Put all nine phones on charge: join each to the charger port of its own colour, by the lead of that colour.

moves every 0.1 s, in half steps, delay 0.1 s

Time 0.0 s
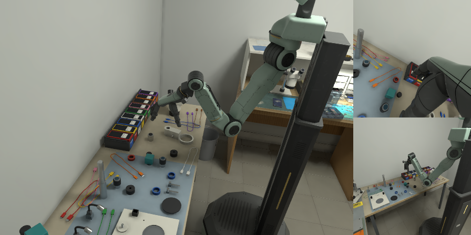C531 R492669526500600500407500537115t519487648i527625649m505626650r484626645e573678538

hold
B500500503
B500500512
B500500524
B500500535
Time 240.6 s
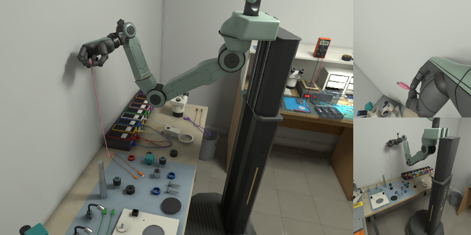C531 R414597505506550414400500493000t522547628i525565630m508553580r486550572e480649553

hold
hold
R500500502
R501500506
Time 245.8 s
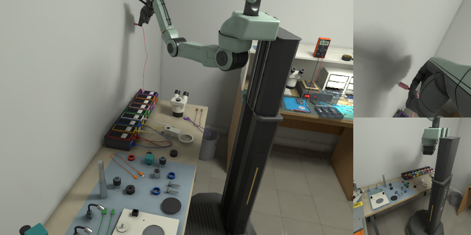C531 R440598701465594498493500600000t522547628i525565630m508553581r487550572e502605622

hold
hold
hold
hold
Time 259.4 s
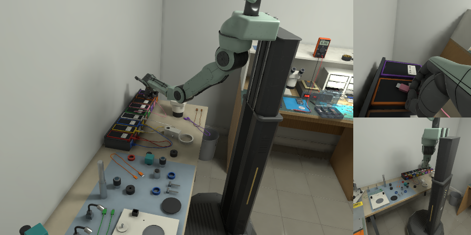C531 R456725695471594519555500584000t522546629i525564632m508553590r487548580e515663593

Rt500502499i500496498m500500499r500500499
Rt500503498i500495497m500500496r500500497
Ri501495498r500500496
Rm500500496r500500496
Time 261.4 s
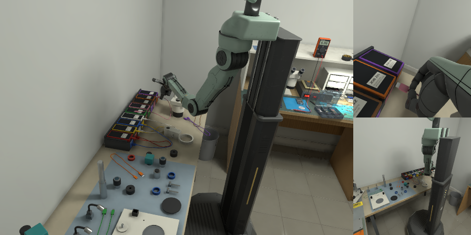C531 R482728691475597507524500597000t522545629i525563631m508554577r486552568e536678583

R498568502500500500500m500501499
R496548499r500500499
R494528499
Rt501506497i501494496
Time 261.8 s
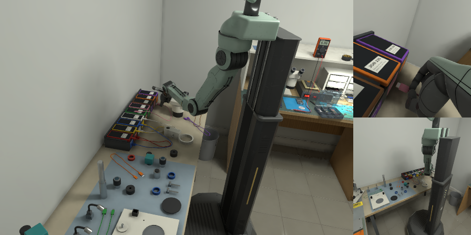C531 R481739691475597506524500597000t522545629i525563631m508554576r486552567e536677583

Rt501504498i501496497
Ri501496498m500499502r500499502
Rm500499503r500499503
R500500502500498498500t500503498m500499503
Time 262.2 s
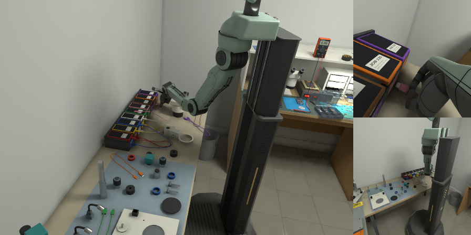C531 R481739691475597507524500597000t522545629i525563631m508554578r486551569e536677583

R495500503500494498500m500499502r501499502
R491500502498494498500
R491500502
R491500502
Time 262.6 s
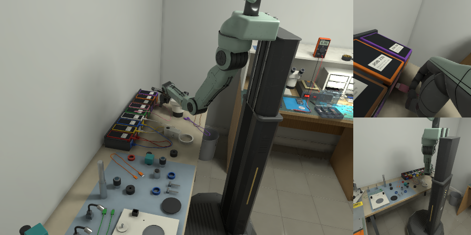C531 R480739692476597505521500598000t522545629i525562631m508553580r487550571e535677584

R492500500
R494500501
hold
Rt501504498m500500501
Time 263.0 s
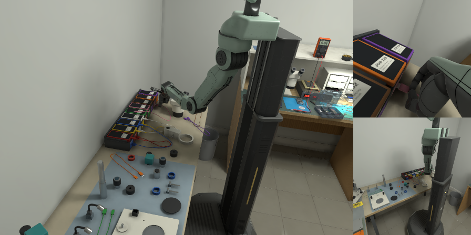C531 R479740692476597505521500598000t522545629i525563631m508553580r487550571e534676585

Rt501505498i501495497m500501500
Rm500501498r499501499
R494498501t501508496i501492495
R489498502t502512494i502489493m500500498r500501498
R487498501m500500498r500501498
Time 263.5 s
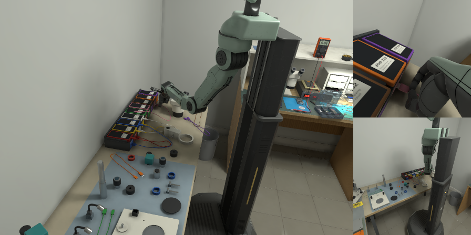C531 R478740692476597505521500598000t521545629i525563632m508554578r486551570e534676586

hold
hold
Rr500500499
hold
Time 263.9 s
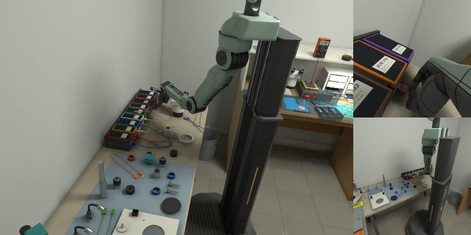C531 R478739692476597505521500598000t521546629i525563632m508554576r486552568e533675586

hold
hold
hold
hold
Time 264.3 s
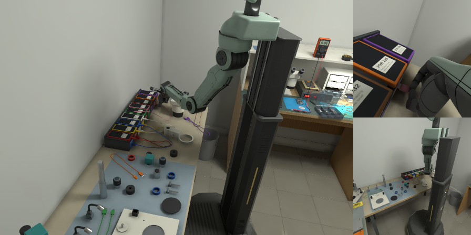C531 R478739692476597505521500598000t521546629i525563632m508554576r486551567e533675586

R494500501
hold
hold
hold
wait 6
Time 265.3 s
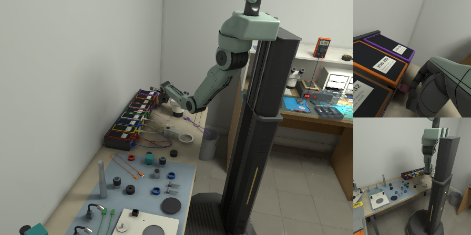C531 R478739693476597505521500598000t521546629i525563632m508554576r486551567e533675586

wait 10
R490498500
R485498501
R481496502
R477496501
hold
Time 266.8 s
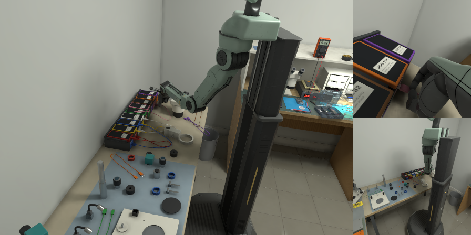C531 R477739693477597505521500598000t521546629i525563632m508554576r486551567e532675587

hold
hold
R482498500
R477498501
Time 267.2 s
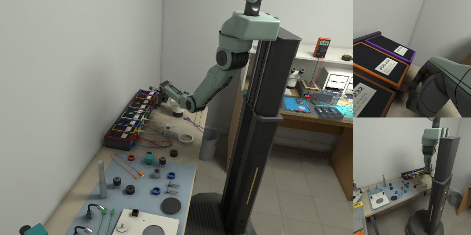C531 R476739693476597505521500598000t521546629i525563632m508554576r486551567e532675587

R475496501
hold
hold
R485498501
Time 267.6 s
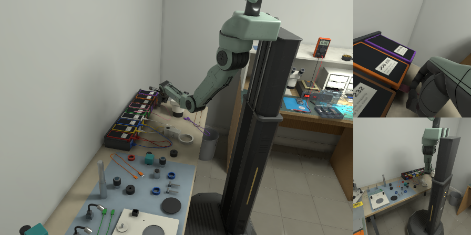C531 R476739693477597505521500598000t521546629i525563632m508554576r486551567e532674587

R492500498t502507496i502493494m500500502r500499503
R497500497t501499498i500503497m500497505r500499506
R500502498t501493500i499509499m499499511r501496509
Rt501491501i499510500m499501509r500497508
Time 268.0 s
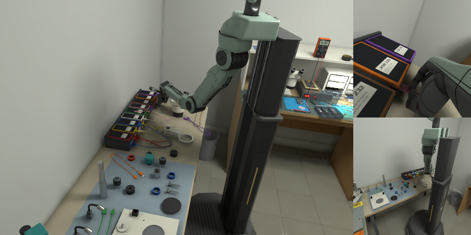C531 R476739692476597505521500598000t522546627i525565630m508552580r486550572e533675586

R500498498t500493501i498510501m500500503r500499506
R506486499t500498500i499503500m500500503
R513472499m500500502
R524460495m500500503
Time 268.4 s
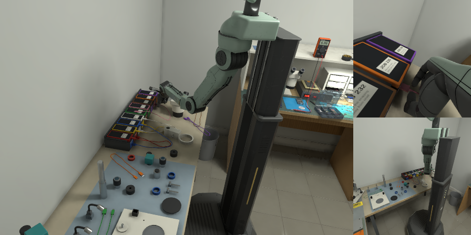C531 R477737692476597505520500598006t522539628i524575631m508552588r486548579e534676585

R527454488i500499500
R507450469500496500500m500500501
R479446450500490502500
R461454436500482502500
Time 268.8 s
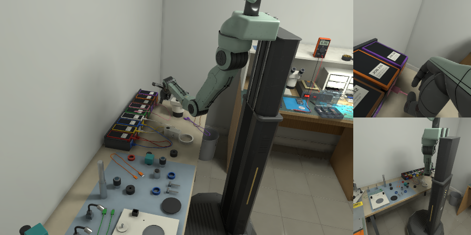C531 R480727687476597505519499598005t522539628i524574631m508552589r486548579e537680579

R452466430499476504500
R454474430499474506500
R459476437499476504500
R467482454499482504500
